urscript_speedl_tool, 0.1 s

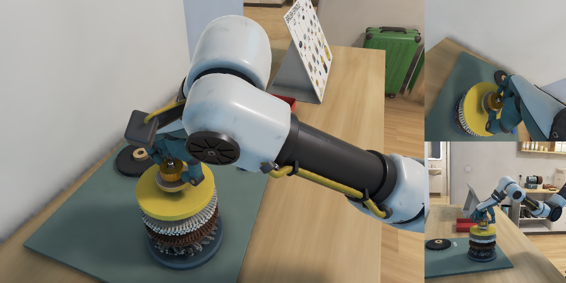R -80 299 301, -1 100 -1, -77 0 64, 27, tips 16 18 107, 17 75 107, 6 44 74, -10 40 66, -22 40 59. Base. Camera 1250, -4 62 78, 100 6 0

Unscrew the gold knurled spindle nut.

speedl(in_tool([0.000, 0.000, 0.000, 0.01, -0.01, 1.99]), a=5)
rq_move(184)
set_thumb([0.000, 0.000, 0.000])
set_index([0.000, 0.000, 0.000])
set_middle([0.000, 0.000, 0.000])
set_ring([0.000, 0.000, 0.000])
set_little([0.000, 0.000, 0.000])
set_base([0.000, 0.000, 0.00])
